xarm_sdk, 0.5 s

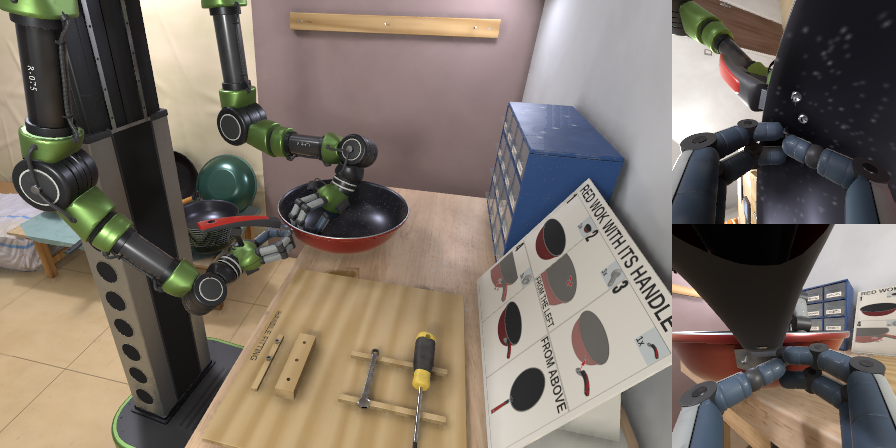R 328 16 940, 69 66 29, 67 -74 8, 0, tips 0 -8 130, 12 8 130, -12 2 128. L 337 17 949, -48 -77 -42, 13 41 -90, 0, tips 0 7 128, 12 -9 131, -12 -4 128. Base. Camera 699 -742 1439, -29 82 -49, 94 34 2
right.set_servo_cartesian([327.6, 15.9, 940.2, 15.9, -72.3, -153.2])
right.set_gripper_position(0)
right.move_thumb(0.0, -7.6, 129.8)
right.move_index(11.5, 8.0, 130.5)
right.move_middle(-11.5, 2.3, 128.0)
left.set_servo_cartesian([337.2, 17.5, 948.5, -114.8, -5.3, 150.5])
left.set_gripper_position(0)
left.move_thumb(0.0, 7.3, 128.1)
left.move_index(11.5, -9.3, 130.8)
left.move_middle(-11.5, -4.2, 128.3)
base.move(0.0, 0.0, 0.0)

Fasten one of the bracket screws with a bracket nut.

right.set_servo_cartesian([327.8, 16.6, 940.4, 16.1, -72.5, -153.4])
right.move_thumb(0.0, -1.0, 125.2)
right.move_index(11.5, 0.0, 126.5)
right.move_middle(-11.5, 1.0, 127.2)
left.set_servo_cartesian([334.9, 17.4, 952.4, -114.7, 33.2, 132.0])
left.move_thumb(0.0, 1.5, 124.5)
left.move_index(11.5, -1.3, 126.8)
left.move_middle(-11.5, -2.5, 127.5)
